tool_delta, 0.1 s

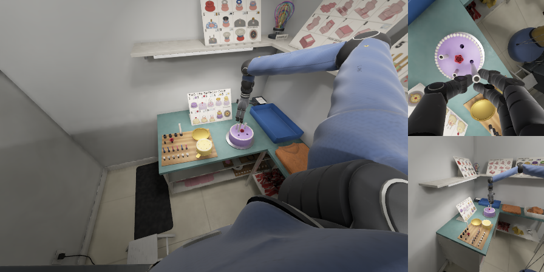R 267 654 779, 0 99 -11, -46 -10 -88, 2, tips 0 -16 176, 15 13 178, -15 5 175. Base. Camera 910, 0 73 68, 100 0 0

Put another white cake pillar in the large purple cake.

R507495519500500500498t500507498i500490496m500499500 B500500500
